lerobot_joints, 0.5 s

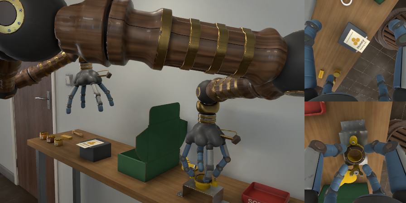R joints 37 84 -104 106 80 -78 -76, 632 -104 952, 0 0 -100, -84 54 0, 64, tips 0 -42 179, 42 0 178, 0 41 179, -41 0 178. L joints -83 -64 106 137 83 -112 127, 424 462 1110, 9 -8 -99, 5 -99 9, 195, tips 0 110 179, 110 0 179, 0 -110 179, -110 0 179. Torso joints 403. Base. Camera 31 -684 1317, 54 83 -15, 84 -54 3
{"right_j1.pos": 36.7, "right_j2.pos": 84.4, "right_j3.pos": -103.9, "right_j4.pos": 106.4, "right_j5.pos": 80.4, "right_j6.pos": -78.2, "right_j7.pos": -76.3, "right_grip.pos": 33, "right_thumb_x.pos": 0.0, "right_thumb_y.pos": -42.0, "right_thumb_z.pos": 178.7, "right_index_x.pos": 41.8, "right_index_y.pos": 0.1, "right_index_z.pos": 178.2, "right_middle_x.pos": 0.1, "right_middle_y.pos": 41.5, "right_middle_z.pos": 178.6, "right_ring_x.pos": -40.7, "right_ring_y.pos": 0.0, "right_ring_z.pos": 178.4, "left_j1.pos": -82.7, "left_j2.pos": -64.2, "left_j3.pos": 106.0, "left_j4.pos": 136.7, "left_j5.pos": 83.1, "left_j6.pos": -112.1, "left_j7.pos": 127.4, "left_grip.pos": 100, "left_thumb_x.pos": 0.0, "left_thumb_y.pos": 109.8, "left_thumb_z.pos": 178.8, "left_index_x.pos": 109.8, "left_index_y.pos": 0.0, "left_index_z.pos": 178.8, "left_middle_x.pos": 0.0, "left_middle_y.pos": -109.8, "left_middle_z.pos": 178.8, "left_ring_x.pos": -109.8, "left_ring_y.pos": 0.0, "left_ring_z.pos": 178.8, "t1.pos": 402.9, "forward.pos": 0.0, "left.pos": 0.0, "turn_left.pos": 0.0}

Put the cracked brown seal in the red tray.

{"right_j1.pos": 36.4, "right_j2.pos": 83.9, "right_j3.pos": -105.4, "right_j4.pos": 105.6, "right_j5.pos": 79.6, "right_j6.pos": -76.8, "right_j7.pos": -76.4, "right_grip.pos": 33, "right_thumb_x.pos": 0.0, "right_thumb_y.pos": -42.8, "right_thumb_z.pos": 178.7, "right_index_x.pos": 42.8, "right_index_y.pos": 0.1, "right_index_z.pos": 179.2, "right_middle_x.pos": -0.1, "right_middle_y.pos": 42.2, "right_middle_z.pos": 179.0, "right_ring_x.pos": -42.2, "right_ring_y.pos": 0.0, "right_ring_z.pos": 178.9, "left_j1.pos": -82.7, "left_j2.pos": -64.2, "left_j3.pos": 106.0, "left_j4.pos": 136.7, "left_j5.pos": 83.1, "left_j6.pos": -112.1, "left_j7.pos": 127.4, "left_grip.pos": 100, "left_thumb_x.pos": 0.0, "left_thumb_y.pos": 109.8, "left_thumb_z.pos": 178.8, "left_index_x.pos": 109.8, "left_index_y.pos": 0.0, "left_index_z.pos": 178.8, "left_middle_x.pos": 0.0, "left_middle_y.pos": -109.8, "left_middle_z.pos": 178.8, "left_ring_x.pos": -109.8, "left_ring_y.pos": 0.0, "left_ring_z.pos": 178.8, "t1.pos": 402.5, "forward.pos": 0.0, "left.pos": 0.0, "turn_left.pos": 0.0}
